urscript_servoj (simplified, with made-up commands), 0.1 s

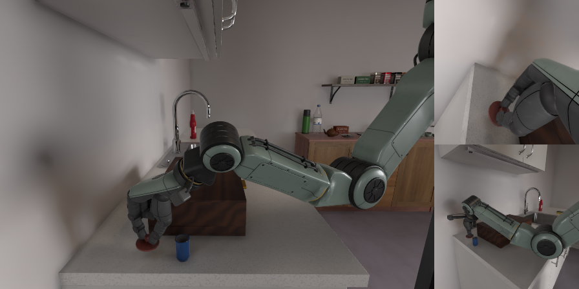R joints -20 35 80 -31 -79 39, 789 162 56, 16 -7 -98, 91 -38 18, 0, tips 20 42 147, 22 69 149, 8 54 76, -14 52 68. Torso joints 656. Base. Camera 628 582 354, 3 -97 -23, -100 -3 0
servoj([-0.3551, 0.6131, 1.3965, -0.5334, -1.3734, 0.6799])
rq_move(254)
set_thumb([0.020, 0.042, 0.147])
set_index([0.022, 0.069, 0.149])
set_middle([0.008, 0.054, 0.076])
set_ring([-0.014, 0.052, 0.068])
set_torso([0.656])
set_base([0.000, 0.000, 0.0000])

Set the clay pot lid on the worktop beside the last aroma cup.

servoj([-0.3548, 0.6053, 1.3787, -0.5330, -1.3586, 0.6904])
rq_move(255)
set_thumb([0.021, 0.051, 0.145])
set_index([0.024, 0.060, 0.146])
